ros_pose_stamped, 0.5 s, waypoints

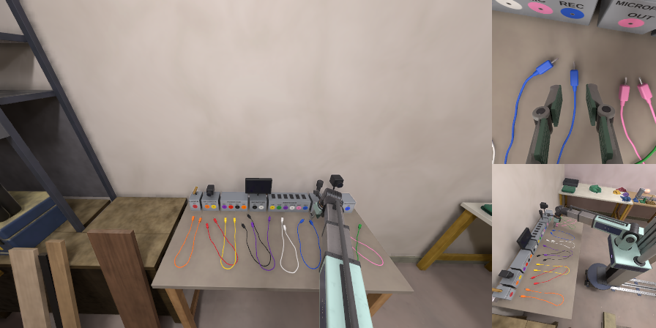R 765 -220 919, 32 6 -95, 19 -98 0, 30. Base. Camera 45 172 1691, 86 2 -50, 2 -100 0
pose: {position: {x: 0.7654, y: -0.2197, z: 0.9186}, orientation: {x: -0.982, y: -0.095, z: -0.163, w: 0.017}}
gripper: {position: 0.0303}
base: {forward: 0.0000, left: 0.0000, turn_left: 0.000}

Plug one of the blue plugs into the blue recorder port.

pose: {position: {x: 0.7738, y: -0.2175, z: 0.8606}, orientation: {x: -0.982, y: -0.091, z: -0.164, w: 0.016}}
base: {forward: -0.0002, left: 0.0000, turn_left: 0.000}
